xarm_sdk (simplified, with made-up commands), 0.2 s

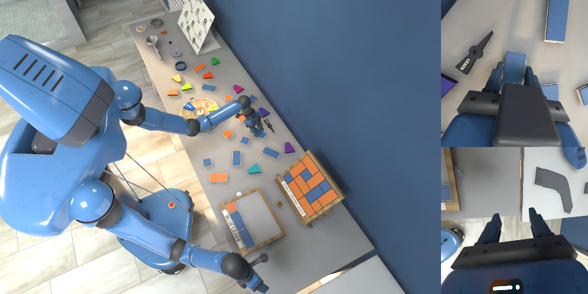R 635 -388 1008, 47 -15 -87, 57 -70 43, 59. L 666 429 843, 44 -29 -85, -54 -84 0, 46. Base. Camera 514 -481 2178, -4 51 -86, 100 5 -2
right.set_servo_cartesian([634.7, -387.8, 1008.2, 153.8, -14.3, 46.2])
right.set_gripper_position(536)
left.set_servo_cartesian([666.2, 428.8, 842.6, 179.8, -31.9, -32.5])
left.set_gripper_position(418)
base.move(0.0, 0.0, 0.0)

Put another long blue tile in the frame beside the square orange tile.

right.set_servo_cartesian([634.7, -388.0, 1008.2, 153.8, -14.3, 46.2])
left.set_servo_cartesian([666.0, 427.8, 856.2, 179.8, -31.9, -32.5])
left.set_gripper_position(319)
base.move(0.0, -0.2, 0.0)
